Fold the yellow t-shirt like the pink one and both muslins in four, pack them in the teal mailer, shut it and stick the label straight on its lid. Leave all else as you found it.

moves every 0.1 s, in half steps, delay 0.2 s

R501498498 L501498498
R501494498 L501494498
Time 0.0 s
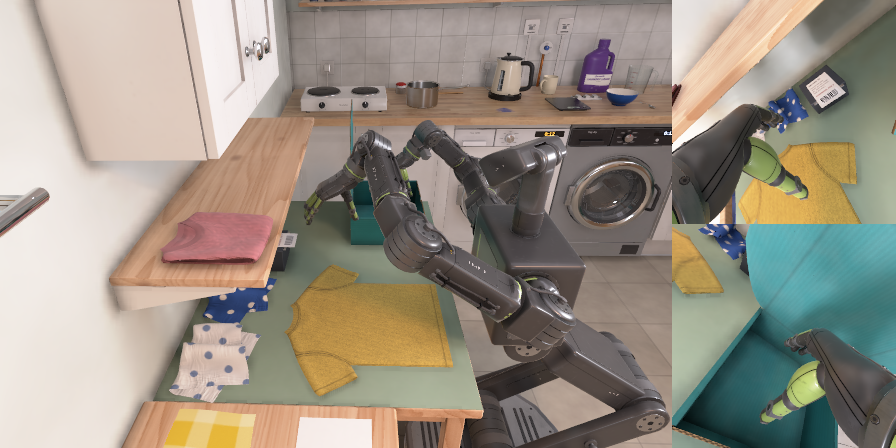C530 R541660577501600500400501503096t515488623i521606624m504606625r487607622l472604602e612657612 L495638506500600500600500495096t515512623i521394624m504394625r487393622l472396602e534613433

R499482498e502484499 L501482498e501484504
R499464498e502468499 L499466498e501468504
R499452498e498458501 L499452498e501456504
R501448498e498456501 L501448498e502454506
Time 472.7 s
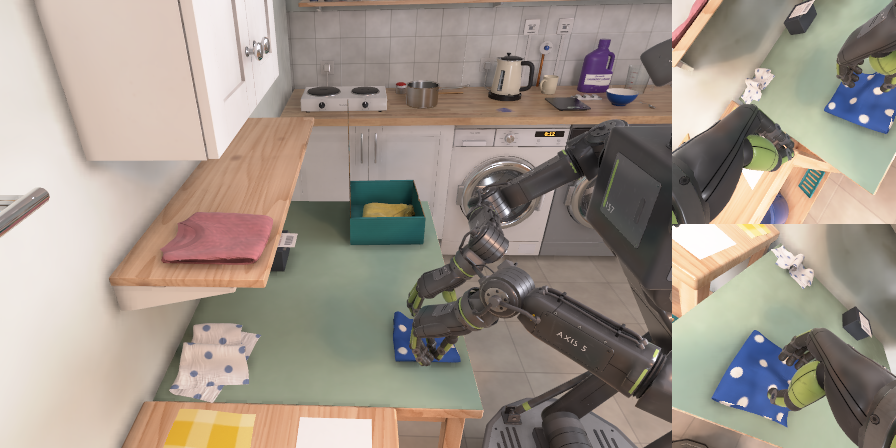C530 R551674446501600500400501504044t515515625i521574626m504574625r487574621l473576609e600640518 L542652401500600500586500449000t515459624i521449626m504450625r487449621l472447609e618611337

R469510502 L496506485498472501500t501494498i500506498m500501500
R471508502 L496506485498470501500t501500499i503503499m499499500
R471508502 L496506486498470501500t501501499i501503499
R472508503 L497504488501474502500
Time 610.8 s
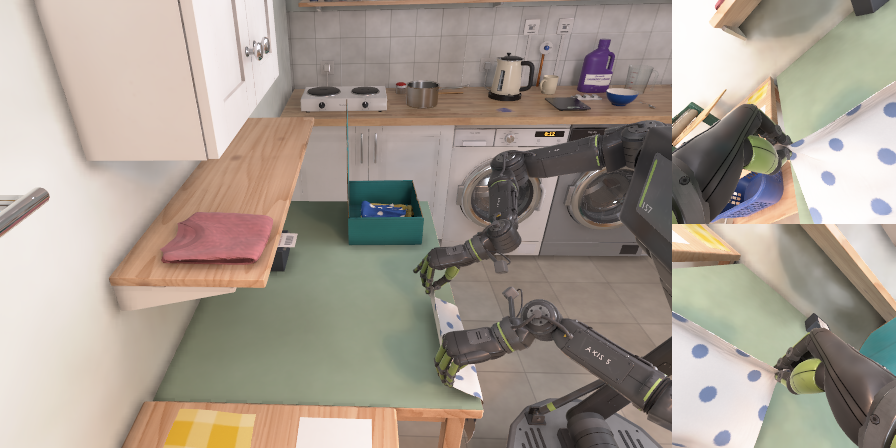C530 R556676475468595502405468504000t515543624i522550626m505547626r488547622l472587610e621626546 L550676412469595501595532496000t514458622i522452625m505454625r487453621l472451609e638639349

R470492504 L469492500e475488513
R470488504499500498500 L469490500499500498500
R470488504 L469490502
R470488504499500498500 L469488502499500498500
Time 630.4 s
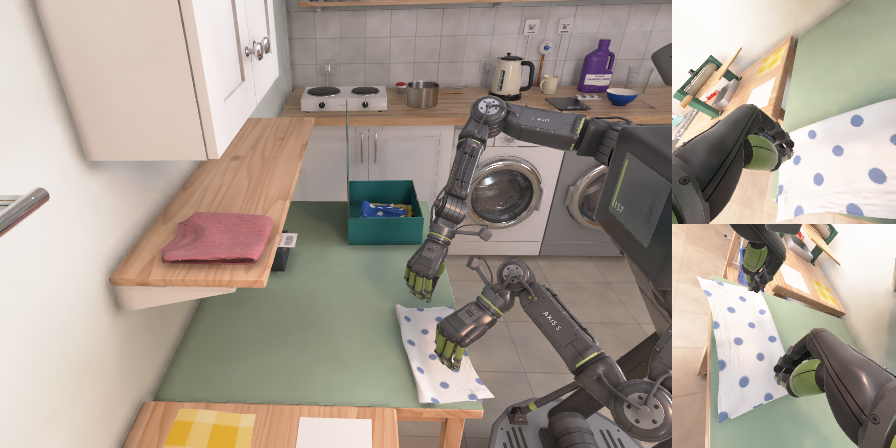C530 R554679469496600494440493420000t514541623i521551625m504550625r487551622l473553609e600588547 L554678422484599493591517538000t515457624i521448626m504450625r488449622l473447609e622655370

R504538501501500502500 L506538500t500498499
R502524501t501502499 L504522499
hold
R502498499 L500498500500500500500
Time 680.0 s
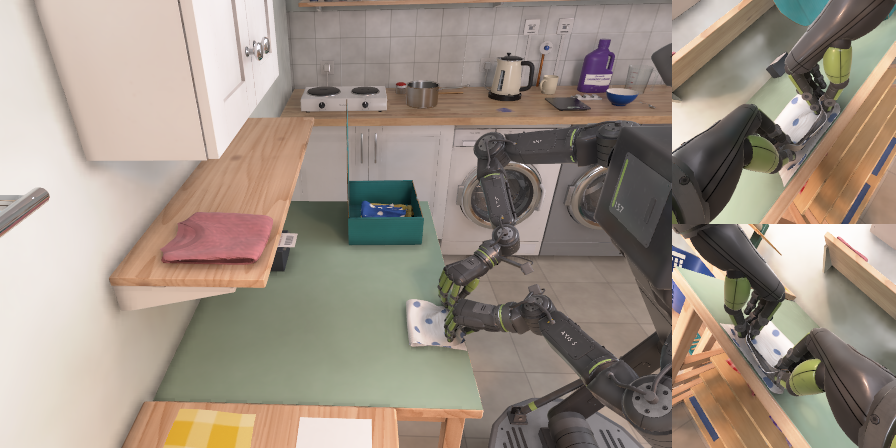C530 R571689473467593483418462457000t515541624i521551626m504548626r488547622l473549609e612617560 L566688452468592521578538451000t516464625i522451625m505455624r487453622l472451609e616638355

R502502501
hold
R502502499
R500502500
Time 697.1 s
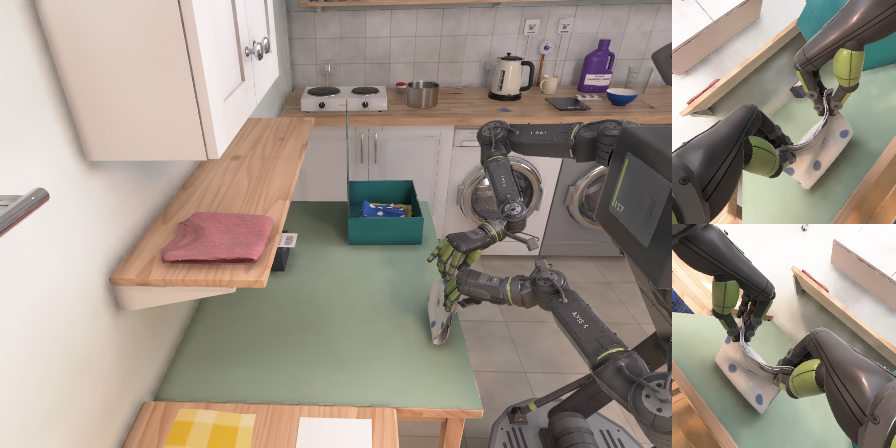C530 R567664473454586479422449463000t515537625i521550625m503548626r488546621l472588610e614610565 L562663452456586525575551457000t516467624i521452625m503453625r487453622l472451609e615633353

R487452499504500493500e493456498 L485452500496500493500
R489452499502500493500e496456499 L488452501497500495500
R489450499503500495500e496456499 L490452501497500495500
R492452500503500495500e497456497 L492454500497500495500e486482504
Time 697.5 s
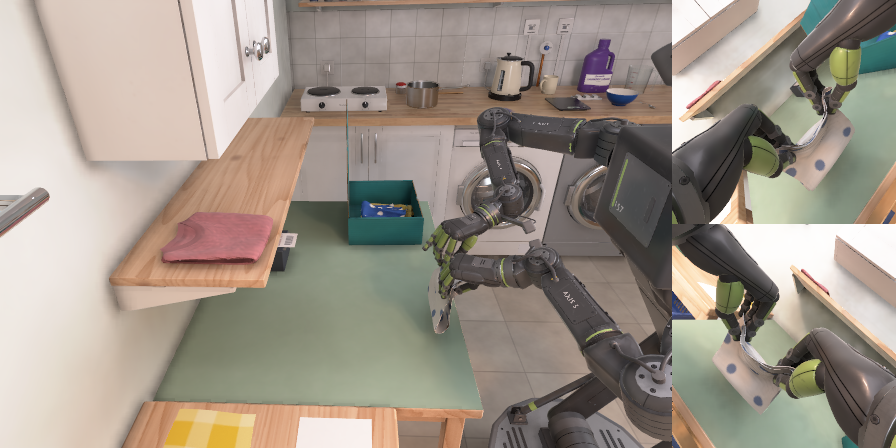C530 R564655474459589481419455462000t515537625i521550625m504548626r488546621l472588610e612601565 L559654452461589522578545456000t516467624i521452625m503453625r487453622l472451609e609626354

R494452500501500496500e499456498 L491454498497500495500e479466508
R494450500501500496500 L490450501497500497500e476452504
R492452500503500495500 L489452499497498497500
R489450499503500495500 L492452500497500495500
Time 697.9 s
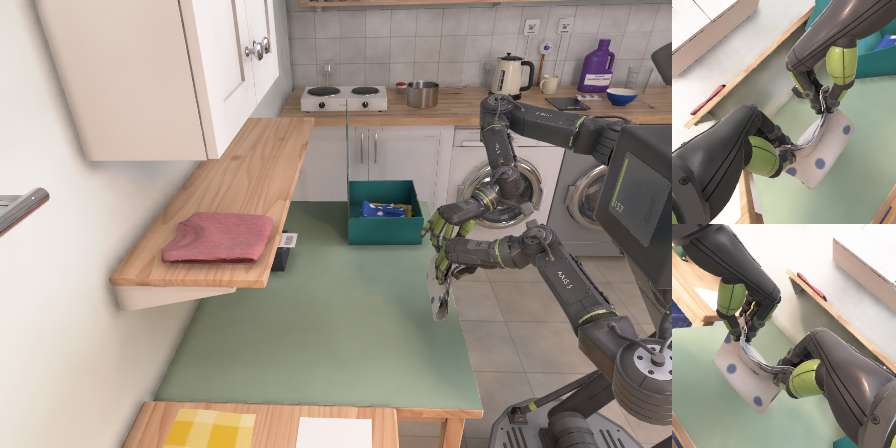C530 R561645474462591483418459462000t515537625i521550625m504548626r488546621l472588610e612591565 L557644452465591520579541455000t516467624i521452625m503453625r487453622l472451609e605619355

R491452498503500495500 L492452500497500495500
R492452500503500495500 L490452501499500496500
R492452500503500495500 L490452501497500497500
R494454500501500496500e507460494 L492456500497500495500
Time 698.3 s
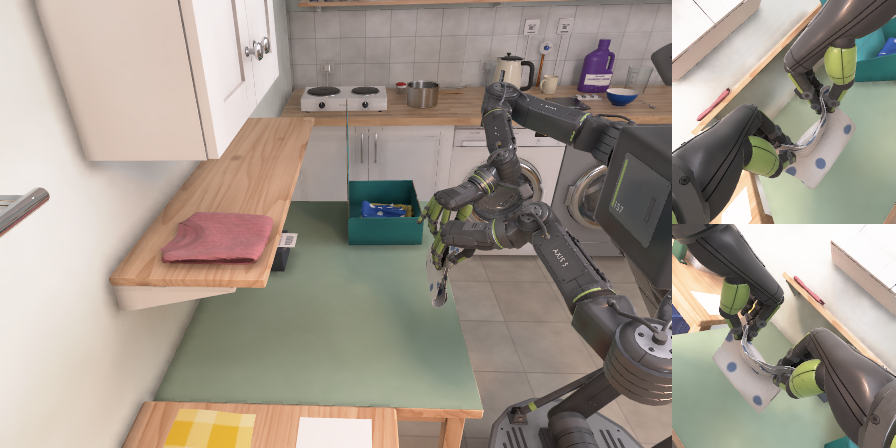C530 R559635474466593485416463461000t515537625i521550625m504548626r488546621l472588610e612582564 L555634452468593518581537454000t516467624i521452625m503453625r487453622l472451609e601610356

R498470501 L496472499
R500488500
L502498499
hold
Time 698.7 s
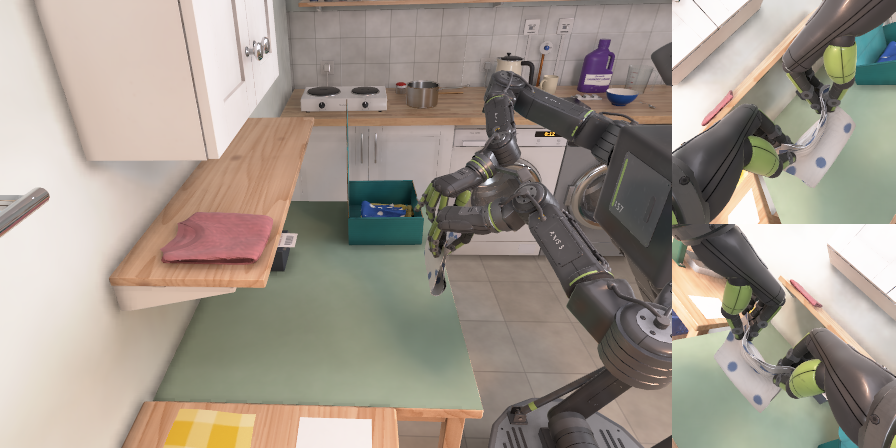C530 R558628474468594486415465461000t515537625i521550625m504548626r488546621l472588610e614575564 L553627453471594517582534454000t516467624i521452625m503453625r487453622l472451609e599605358

hold
B500499500
B500494500
B500488500
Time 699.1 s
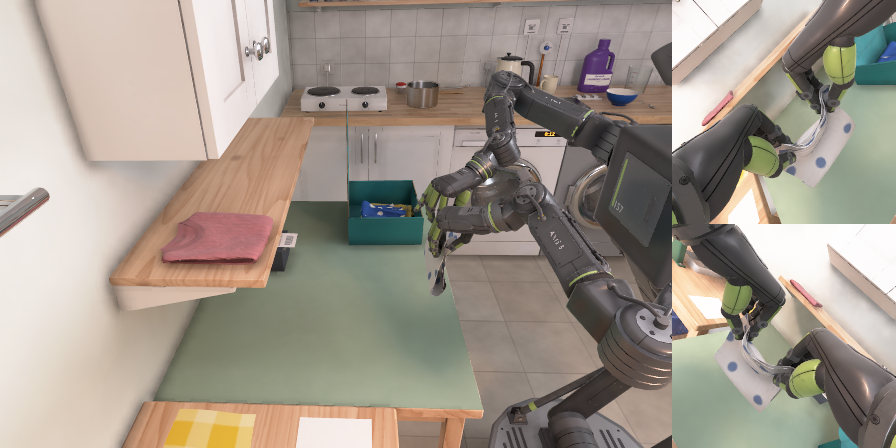C530 R557628474468594486415465461000t515537625i521550625m504548626r488546621l472588610e614575564 L553627453471594517582534454000t516467624i521452625m503453625r487453622l472451609e599605358

B500480500
B500473500
B500467500
B500461500
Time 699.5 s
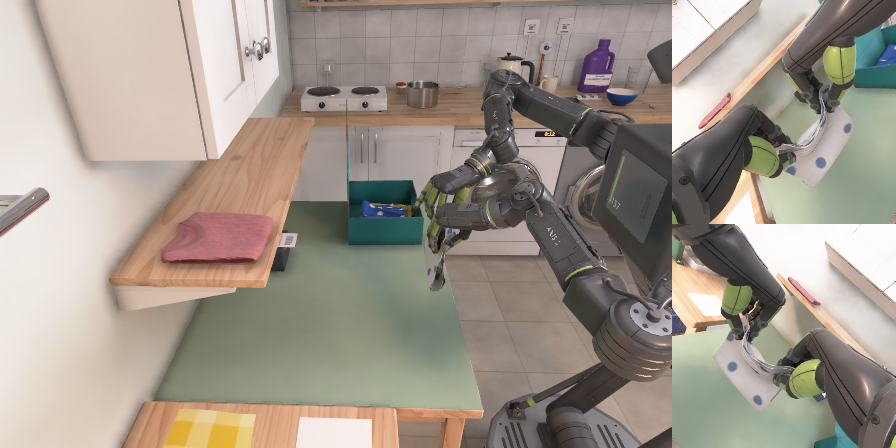C530 R558628479468594486415465461000t515537625i521550625m504548626r488546621l472588610e614575568 L553627458471594517582534454000t516467624i521452625m503453625r487453622l472451609e599605363

B500456500
B500451500
B500447500
B500443500
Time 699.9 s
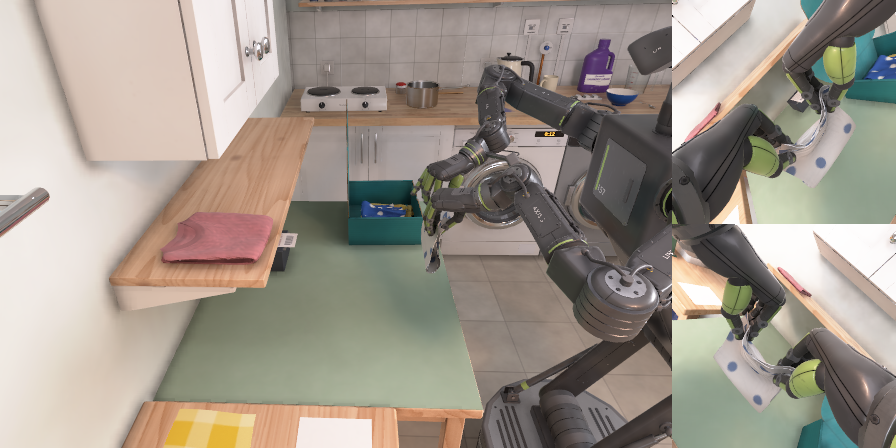C530 R559628497468594486415465461000t515537625i521550625m504548626r488546621l472588610e615575585 L554627476471594517582534454000t516467624i521452625m503453625r487453622l472451609e600605379

B500440500
B500437500
B500435500
B500435500
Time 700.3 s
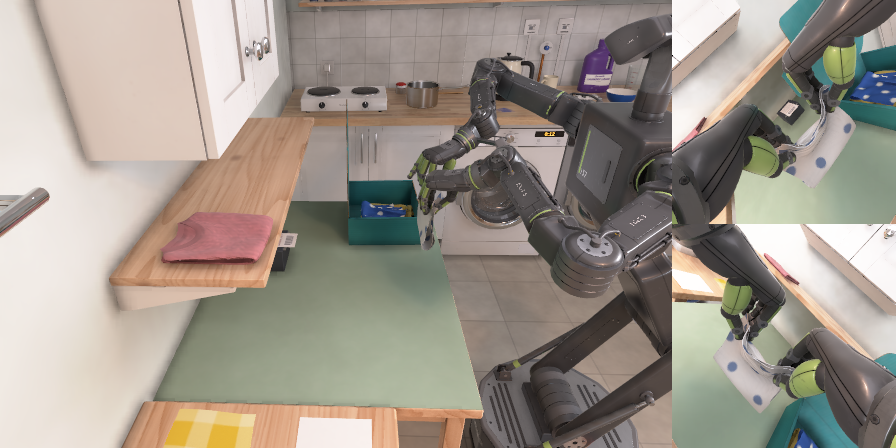C530 R560628523468594486415465461000t515537625i521550625m504548626r488546621l472588610e616575609 L555627501471594517582534454000t516467624i521452625m503453625r487453622l472451609e601605404

B500435500
B500436500
B500437500
B500439500
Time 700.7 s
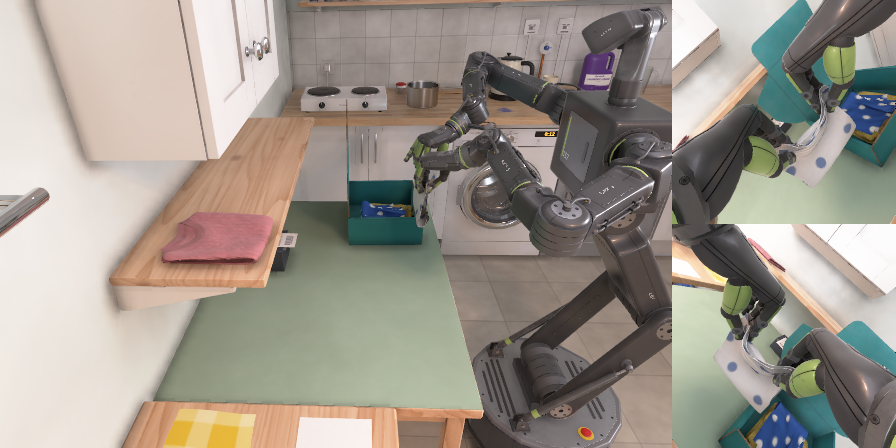C530 R561628551468594486415465461000t515537625i521550625m504548626r488546621l472588610e617575638 L557627530471594517582534454000t516467624i521452625m503453625r487453622l472451609e603605432

B500441500
B500445500
B500449500
B500454500
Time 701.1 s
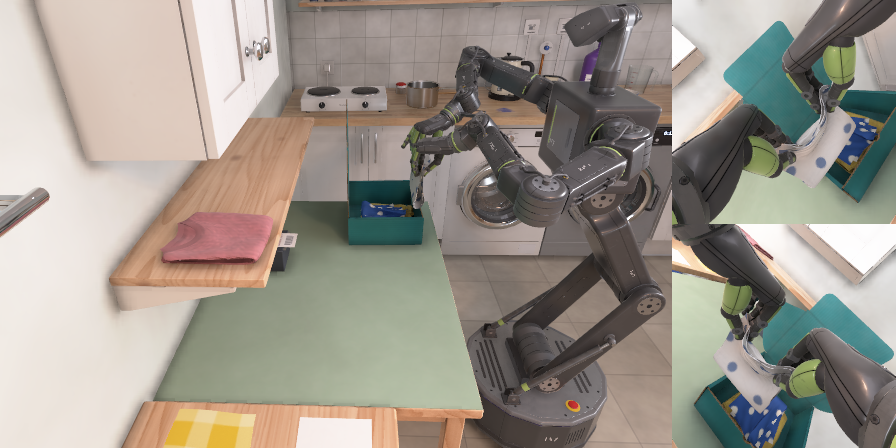C530 R562628578468594486415465461000t515537625i521550625m504548626r488546621l472588610e619575664 L558627557471594517582534454000t516467624i521452625m503453625r487453622l472451609e604605459

R503498495502500499500 B500459500
B500465500
B500471500
B500478500
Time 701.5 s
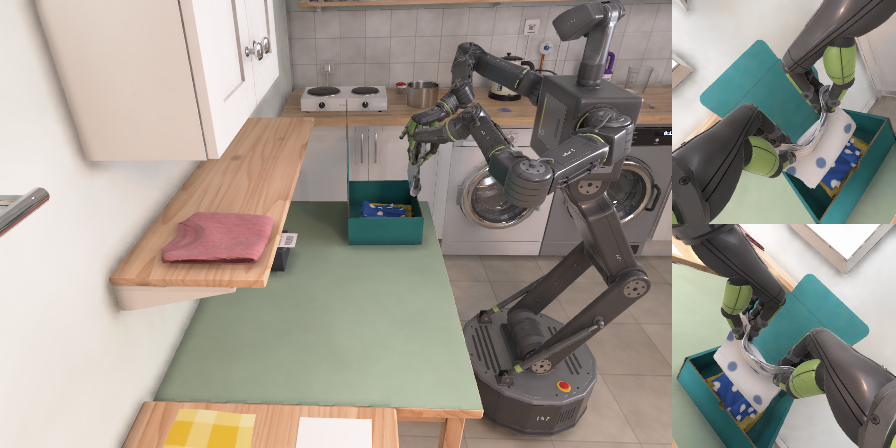C530 R563628597468594486415465461000t515537625i521550625m504548626r488546621l472588610e619575685 L559627576471594517582534454000t516467624i521452625m503453625r487453622l472451609e605605479

B500485500
B500492500
hold
hold
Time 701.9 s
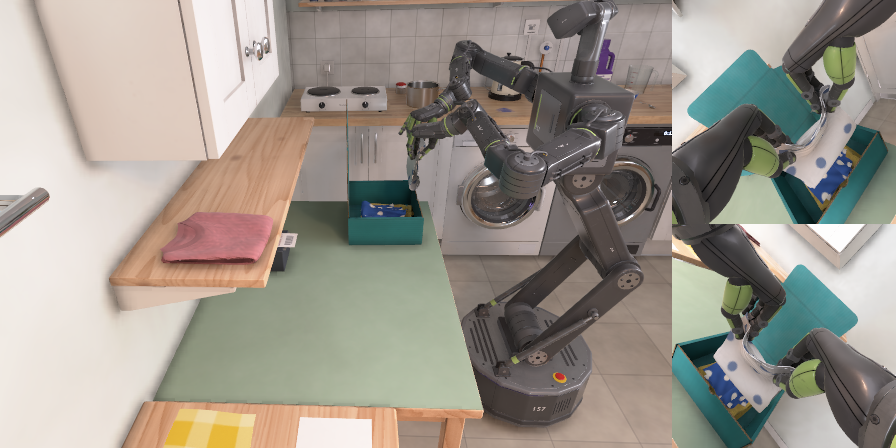C530 R564628606468594486415465461000t515537625i521550625m504548626r488546621l472588610e620575695 L559627585471594517582534454000t516467624i521452625m503453625r487453622l472451609e606605489

hold
hold
hold
hold
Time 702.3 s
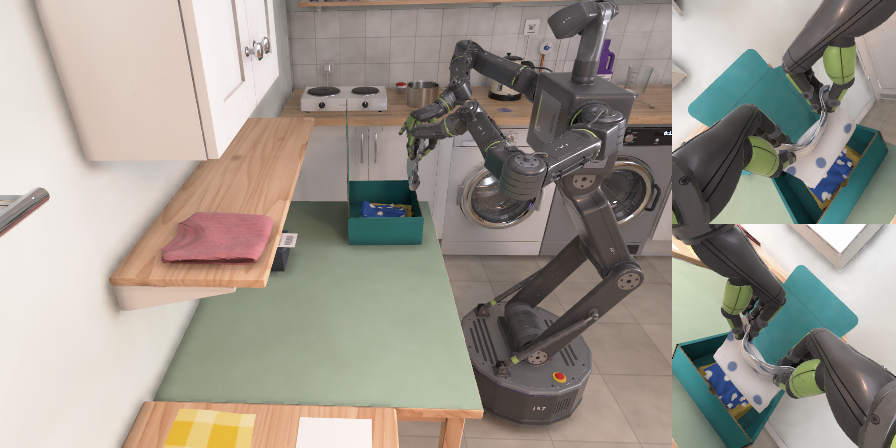C530 R564628605468594486415466461000t515537625i521550625m504548626r488546621l472588610e620575695 L559627584471594517582534454000t516467624i521452625m503453625r487453622l472451609e606605490

hold
hold
hold
R488500495499500502500 L488500495501500502500
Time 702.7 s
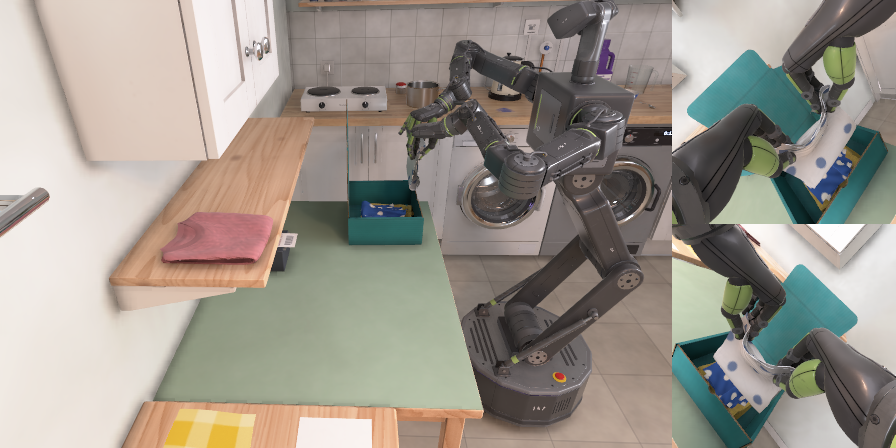C530 R564628606468594486415465461000t515537625i521550625m504548626r488546621l472588610e620575696 L559627585471594517582534454000t516467624i521452625m503453625r487453622l472451609e606605490

R473502493 L473502493501500504500
R467502492499500502500 L466504490503500503500
R467502492499500504500 L466502489503500505500
R469502492497500505500 L466502489
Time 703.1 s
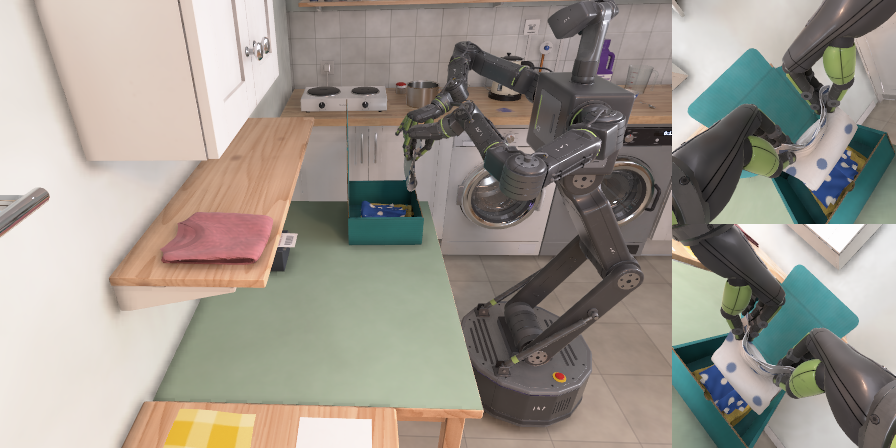C530 R560628605467593485415464461000t515537625i521550625m504548626r488546621l472588610e619576695 L555627584469594517581535454000t516467624i521452625m503453625r487453622l472451609e606605490

R469502492497500505500 L468502490502500506500
R469502494497500505500 L469502492502500506500
R467502492499500504500e488502487 L468502490503498505500
R467502492499500504500 L468502490
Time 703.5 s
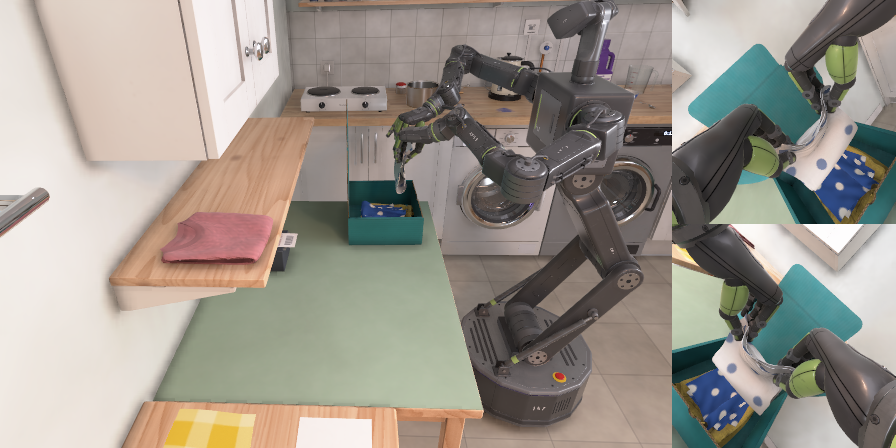C530 R552629603464592484416461462000t515537625i521550625m504548626r488546621l472588610e616578692 L547628582466592519580539454000t516467624i521452625m503453625r487453622l472451609e607607489

R469500492497500505500 L468502490501500504500
R469502492497500505500 L469502492502500506500
R469502494 L469504492503500505500e499498502
R470508498499500504500 L470510496e497502505
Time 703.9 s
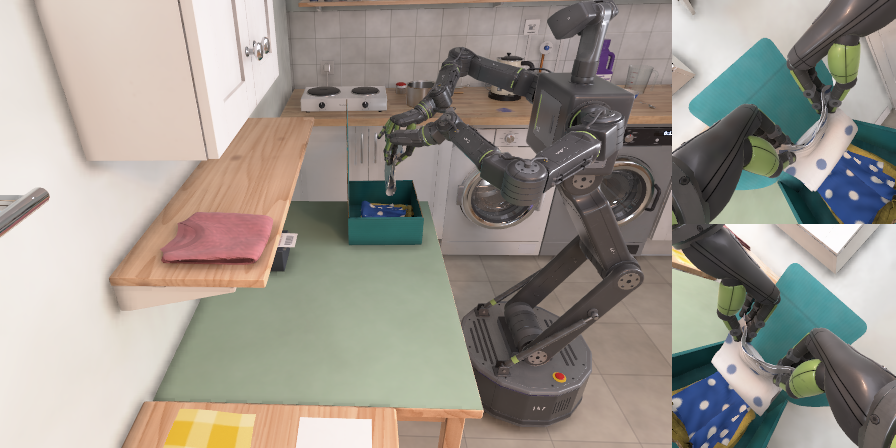C530 R544630601462591482418458462000t515537625i521550625m504548626r488546621l472588610e613580689 L540629580464591521579542456000t516467624i521452625m503453625r487453622l472451609e607608489

R473514501 L472514497501500504500e496510509
R474520503499500504500 L473520501501500504500e495514512
R472518503497500505500 L473518501501500504500
R472520503 L473520501501500504500
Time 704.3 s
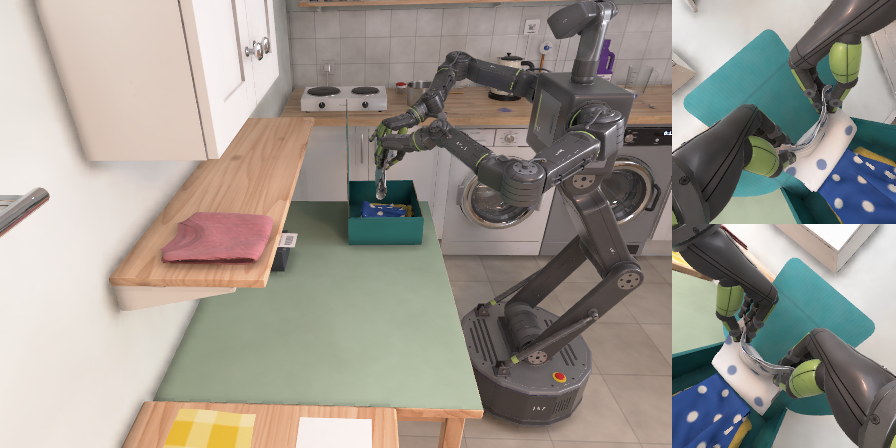C530 R537633600460590482419456462000t515537625i521550625m504548626r488546621l472588610e611583686 L533632579461589522578545456000t516467624i521452625m503453625r487453622l472451609e607609490

R474518503499500502500 L473518501501500504500
R474518503499500504500 L473518501501500504500
R474518503499500504500 L475520500501500504500
R482524503 L482524501
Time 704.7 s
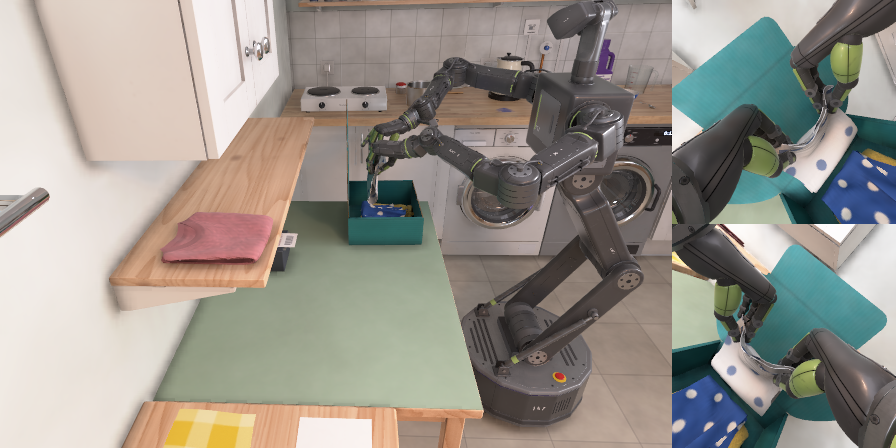C530 R531638600458588480420453463000t515537625i521550625m504548626r488546621l472588610e609588685 L526636579459588523577547457000t516467624i521452625m503453625r487453622l472451609e606612492

R490528501 L490528501
R494532502e494524491 L496532499
R496534501e494522491 L498534499
R496534501 L498534501
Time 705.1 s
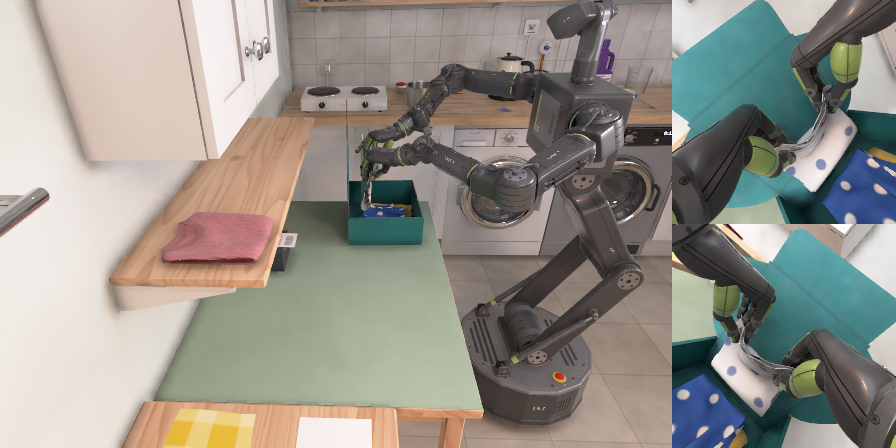C530 R526643601456588480420452463000t515537625i521550625m504548626r488546621l472588610e607593683 L522643580458588523576548457000t516467624i521452625m503453625r487453622l472451609e605615494

R499534502 L498532501
R501516502 L498516501
R502504501
hold
